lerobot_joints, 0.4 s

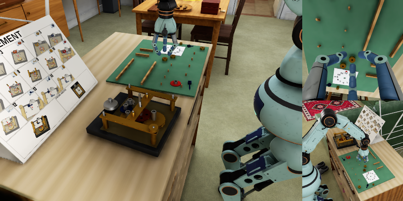R joints 12 26 103 4 43 2, 469 -99 74, 0 1 -100, 96 -29 0, 34, tips 0 -25 147, 21 12 147, -21 13 146. Torso joints 268. Base. Camera 240 786 500, 25 -75 -61, -95 -31 -1
{"j1.pos": 12.0, "j2.pos": 26.0, "j3.pos": 102.7, "j4.pos": 3.8, "j5.pos": 43.2, "j6.pos": 2.4, "grip.pos": 24, "thumb_x.pos": 0.0, "thumb_y.pos": -24.9, "thumb_z.pos": 146.7, "index_x.pos": 21.3, "index_y.pos": 12.3, "index_z.pos": 146.9, "middle_x.pos": -21.4, "middle_y.pos": 12.7, "middle_z.pos": 146.4, "t1.pos": 268.1, "forward.pos": 0.0, "left.pos": 0.0, "turn_left.pos": 0.0}

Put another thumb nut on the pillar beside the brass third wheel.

{"j1.pos": 15.5, "j2.pos": 29.4, "j3.pos": 99.6, "j4.pos": 3.6, "j5.pos": 42.7, "j6.pos": -0.1, "grip.pos": 24, "thumb_x.pos": 0.0, "thumb_y.pos": -25.0, "thumb_z.pos": 146.7, "index_x.pos": 21.3, "index_y.pos": 12.4, "index_z.pos": 147.0, "middle_x.pos": -21.5, "middle_y.pos": 12.6, "middle_z.pos": 146.3, "t1.pos": 268.1, "forward.pos": 0.1, "left.pos": 0.0, "turn_left.pos": 0.0}
